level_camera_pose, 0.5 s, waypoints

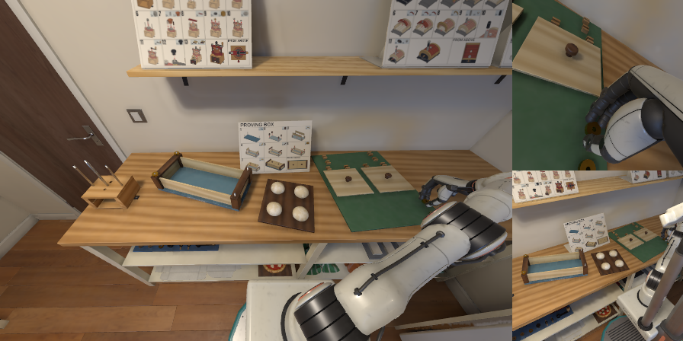R 831 682 499, 0 100 0, 24 0 97, 19, tips 21 42 177, 34 81 178, 9 84 178, -14 58 84, -30 58 76. Base. Head 0 44. Camera 1615, 0 69 72, 100 0 0
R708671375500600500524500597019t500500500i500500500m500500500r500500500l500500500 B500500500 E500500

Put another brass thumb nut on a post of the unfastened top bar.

R706667375500600500524500597004t502520494i498491497m500490496r499503495l500501497
